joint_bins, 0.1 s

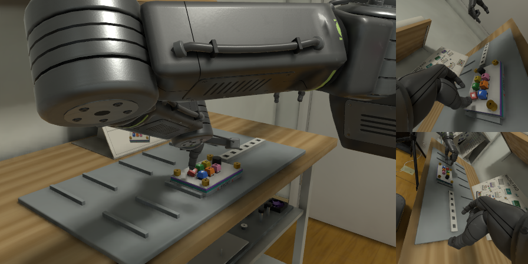R joints 123 96 -121 134 100 -58 -19, 362 -270 154, 0 0 -100, 57 82 0, 40, tips 12 3 104, 12 75 105, 5 37 62, -8 34 55, -18 32 50. L joints 97 68 -128 139 2 -22 72, 396 109 81, 28 -28 -92, -54 75 -39, 14, tips 13 -20 105, 13 -57 105, 5 -37 62, -8 -34 55, -18 -33 50. Torso joints 669. Base. Camera -41 673 361, 58 -76 -30, -79 -61 3

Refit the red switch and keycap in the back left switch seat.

128 128 128 128 128 128 128 128 128 128 128 128 128 128 128 128 128 128 128 128 128 128 128 112 132 143 122 112 145 125 0 129 119 126 130 137 126 128 128 126 128 128 126 129 128 126 128 128 128 128
